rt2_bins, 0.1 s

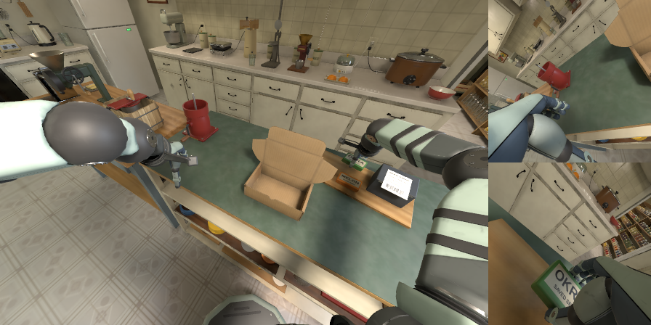R 604 -508 57, 1 0 -100, 64 -77 1, 51, tips 13 8 105, 18 71 105, 3 71 105, -11 71 102. L 464 153 212, 0 0 -100, -100 1 0, 81, tips 13 10 103, 18 -89 104, 3 -90 105, -11 -90 102. Base. Camera 155 10 547, 69 -7 -72, -8 -100 1

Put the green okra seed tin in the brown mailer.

0 121 130 141 128 128 128 141 128 128 128 128 128 128 128 128 128 128 128 128 128 128 128 128 128 128 0 128 128 128 128 128 128 128 128 128 128 128 128 128 128 128
